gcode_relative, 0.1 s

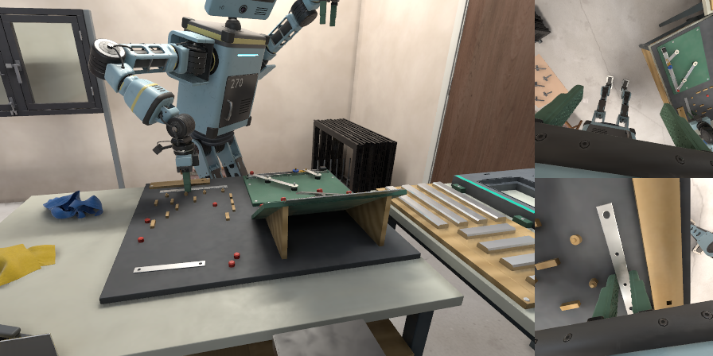R 211 -538 27, 0 0 -100, -64 77 0, 17. L 483 16 556, 0 0 -100, 0 -100 0, 110. Base. Camera 900 -1250 445, -44 82 -38, 88 47 0

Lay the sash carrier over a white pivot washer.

T1 G91 G1 X0.0 Y0.0 Z0.0 A0.0 B0.0 C0.0 S0.0
